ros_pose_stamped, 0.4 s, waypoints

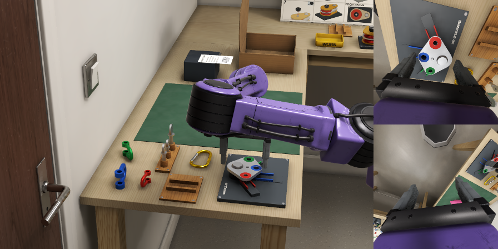R 345 -99 352, 0 0 -100, 0 100 0, 94. L 438 268 59, 0 0 -100, 63 78 0, 94. Camera -700 1032 839, 79 -42 -45, -47 -88 0
right_pose: {position: {x: 0.3454, y: -0.0989, z: 0.3516}, orientation: {x: -0.001, y: -1.000, z: 0.000, w: 0.000}}
right_gripper: {position: 0.0940}
left_pose: {position: {x: 0.4384, y: 0.2679, z: 0.0588}, orientation: {x: 0.332, y: 0.943, z: 0.001, w: 0.001}}
left_gripper: {position: 0.0940}

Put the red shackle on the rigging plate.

right_pose: {position: {x: 0.3449, y: -0.0990, z: 0.3517}, orientation: {x: -0.001, y: -1.000, z: 0.000, w: 0.000}}
left_pose: {position: {x: 0.4587, y: 0.3289, z: 0.0910}, orientation: {x: 0.351, y: 0.936, z: 0.004, w: -0.001}}
left_gripper: {position: 0.0540}
